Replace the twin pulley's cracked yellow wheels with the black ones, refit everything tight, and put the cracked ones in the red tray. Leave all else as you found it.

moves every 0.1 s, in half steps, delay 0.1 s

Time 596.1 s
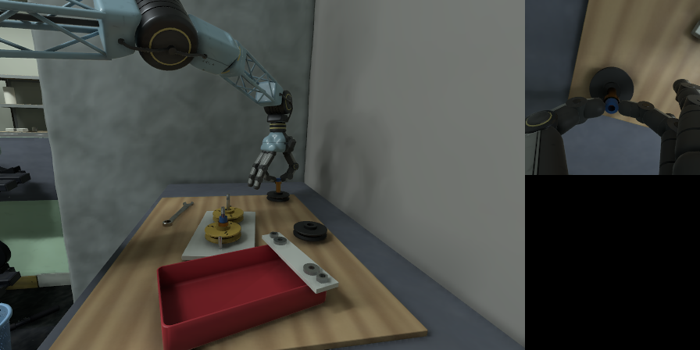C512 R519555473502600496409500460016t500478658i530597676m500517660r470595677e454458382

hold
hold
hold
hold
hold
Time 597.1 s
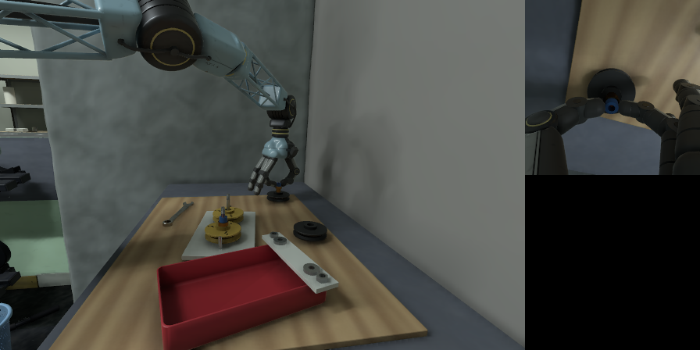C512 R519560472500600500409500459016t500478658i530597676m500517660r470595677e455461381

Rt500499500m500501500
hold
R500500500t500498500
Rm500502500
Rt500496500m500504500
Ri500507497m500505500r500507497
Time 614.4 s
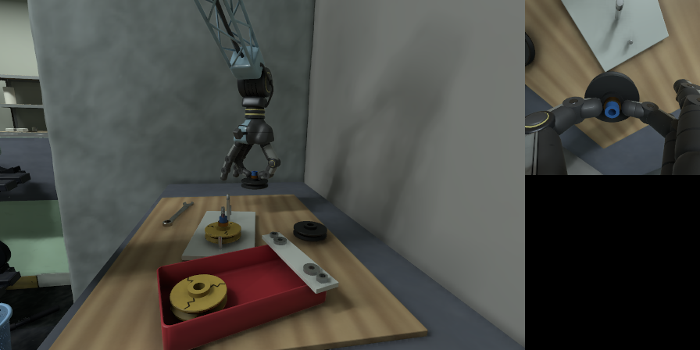C512 R495542436501600500419501559026t500474658i530598676m500523660r470594676e451412348

R456478432499530503500
R467484452499522503500
R481490469499514503500
hold
R498498496
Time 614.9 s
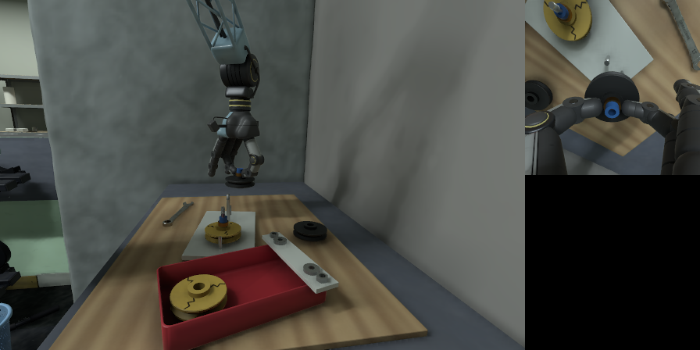C512 R487539425500600500431500572026t500474658i530598676m500523660r470594676e445402341

hold
hold
hold
R495500494
R491500484
R484500474
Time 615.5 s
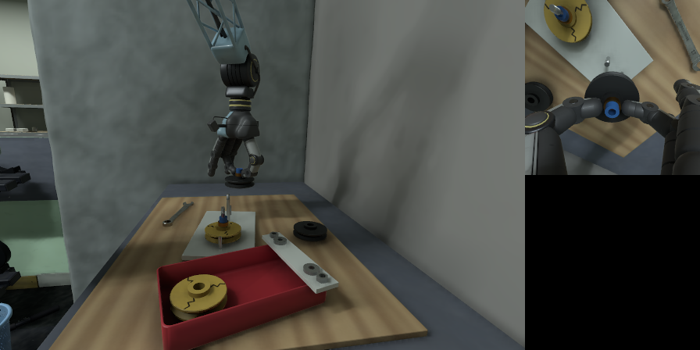C512 R487539424500600500431500572026t500474658i530598676m500523660r470594676e445401340

R480500467
R477502464
R479502464
R482502471
R486504480
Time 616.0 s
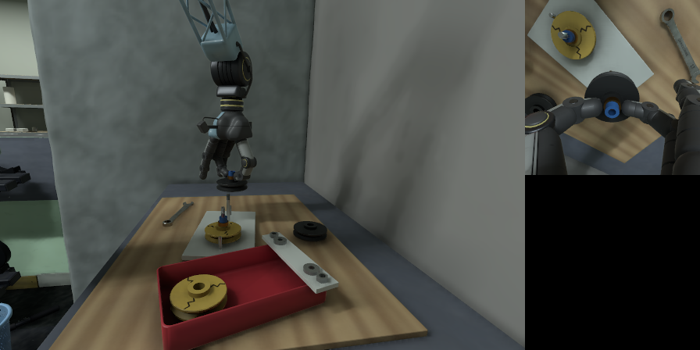C512 R482540416500600500431500572026t500474658i530598676m500523660r470594676e442396336

R495504489
R498504496
R500504500
R500504500
R500506500
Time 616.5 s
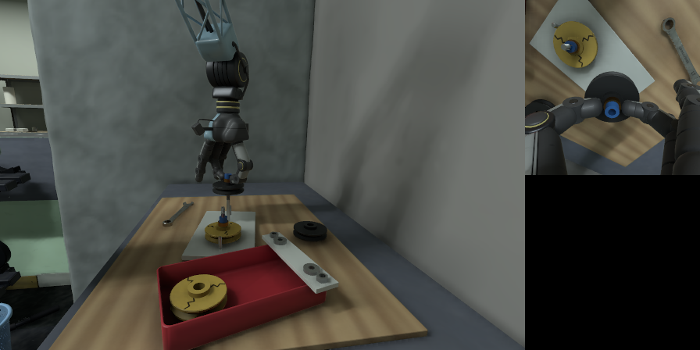C512 R480541414500600500431500572026t500474658i530598676m500523660r470594676e442396335

R500508500
R498510501
R497512499
R499512498
R499510498
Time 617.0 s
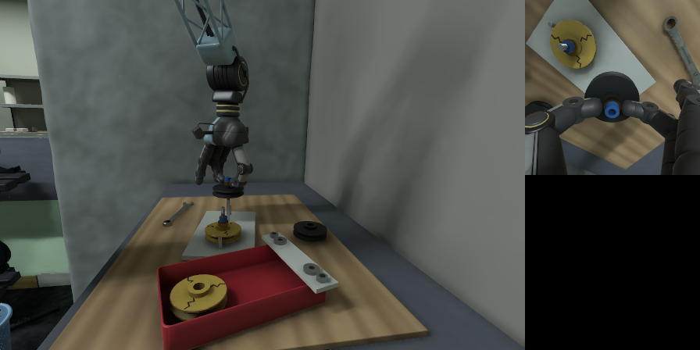C512 R480544414500600500431500572026t500474658i530598676m500523660r470594676e443398336

R500508500
R500506500
hold
hold
hold
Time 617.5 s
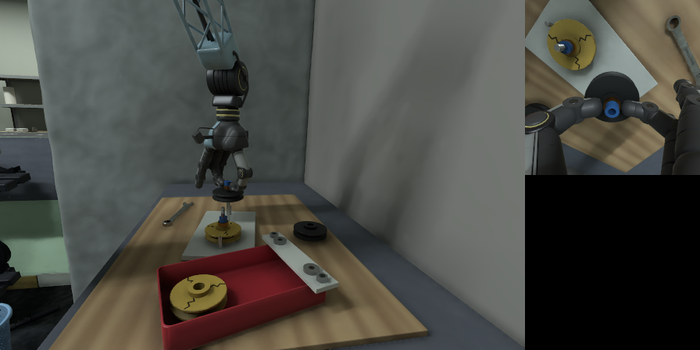C512 R480546414500600500431500572026t500474658i530598676m500523660r470594676e444399337

R500502500
R500508500
R500510500
R500508500
R500508500
R499508498
